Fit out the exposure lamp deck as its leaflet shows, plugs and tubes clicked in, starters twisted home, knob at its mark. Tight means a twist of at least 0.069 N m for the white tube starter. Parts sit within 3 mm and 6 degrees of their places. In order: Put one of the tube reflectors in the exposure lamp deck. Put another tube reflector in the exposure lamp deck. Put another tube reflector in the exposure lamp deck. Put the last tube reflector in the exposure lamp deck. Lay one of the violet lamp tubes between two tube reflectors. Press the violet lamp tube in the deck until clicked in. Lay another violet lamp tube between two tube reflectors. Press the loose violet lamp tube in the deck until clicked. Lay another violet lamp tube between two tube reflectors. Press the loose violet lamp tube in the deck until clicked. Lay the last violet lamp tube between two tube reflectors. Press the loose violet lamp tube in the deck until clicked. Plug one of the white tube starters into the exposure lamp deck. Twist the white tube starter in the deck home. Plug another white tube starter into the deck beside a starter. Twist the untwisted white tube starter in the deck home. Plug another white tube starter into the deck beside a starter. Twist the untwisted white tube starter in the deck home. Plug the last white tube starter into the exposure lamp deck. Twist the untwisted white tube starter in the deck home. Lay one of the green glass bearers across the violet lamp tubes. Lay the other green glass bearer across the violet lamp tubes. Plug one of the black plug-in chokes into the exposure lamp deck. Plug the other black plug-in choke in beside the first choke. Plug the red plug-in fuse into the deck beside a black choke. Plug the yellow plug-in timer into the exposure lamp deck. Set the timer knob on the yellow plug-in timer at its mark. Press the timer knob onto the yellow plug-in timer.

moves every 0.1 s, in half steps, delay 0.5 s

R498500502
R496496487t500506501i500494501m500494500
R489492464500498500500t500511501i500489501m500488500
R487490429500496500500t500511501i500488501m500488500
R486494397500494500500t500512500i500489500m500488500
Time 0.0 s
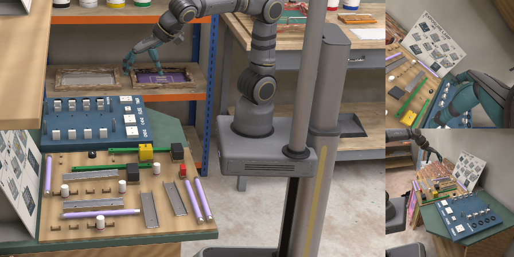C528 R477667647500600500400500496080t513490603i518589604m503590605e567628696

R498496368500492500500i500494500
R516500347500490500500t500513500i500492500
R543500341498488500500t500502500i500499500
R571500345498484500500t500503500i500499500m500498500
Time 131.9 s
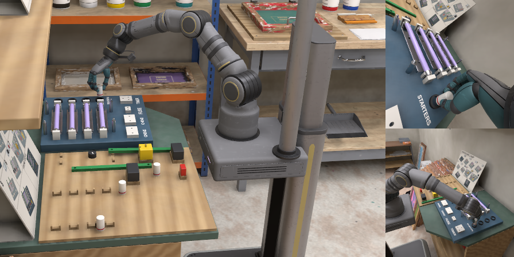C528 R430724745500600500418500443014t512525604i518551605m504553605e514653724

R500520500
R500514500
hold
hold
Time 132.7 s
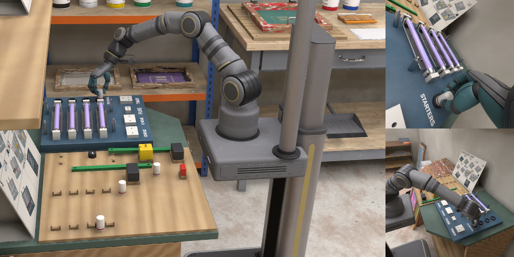C528 R431728744499600500418499443014t511525604i518551605m504553605e514654725

R500502500
R500504500500504500500
R500504500500522500500
R500502500500544500500
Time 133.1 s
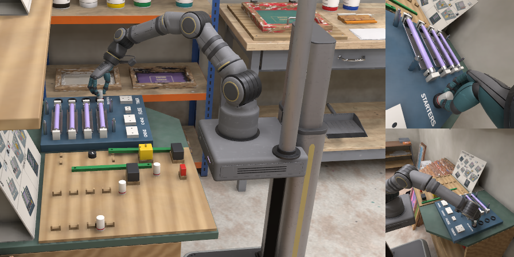C528 R430728744499600500418499443014t512525604i518551605m504553605e514654725

R498502499500568500500
R498502499500584500500t503512497
R498502499500594500500
R498502499500598500500
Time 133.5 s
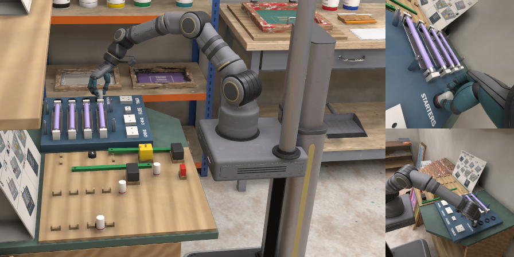C528 R430729744499600500417499444014t512525604i518551605m504553605e514654725

R498502499500600500500
R498504499500600500500
R498504499500600500500
R498504501500598500500
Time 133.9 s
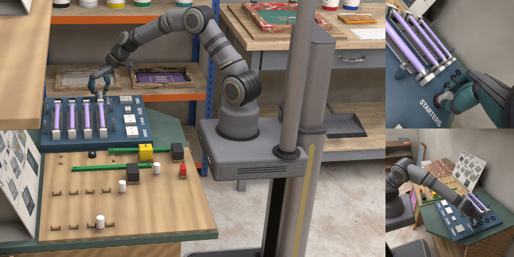C528 R430729744499600500403499478014t512525604i518551605m504553605e516648720

R498504501500598500500
R497502503502600499500
R497500503502600499500
R498500501504598499500e443608393
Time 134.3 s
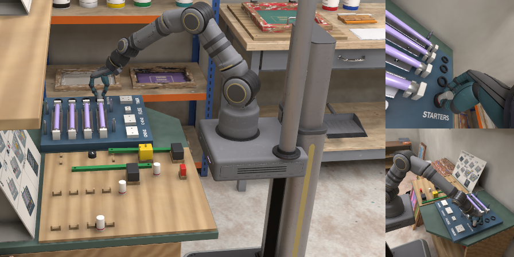C528 R430729744499600500408499539013t512526604i518551605m504553605e513643702

R498500501504590499500
R498500501504578499500
R498500499502554499500
hold
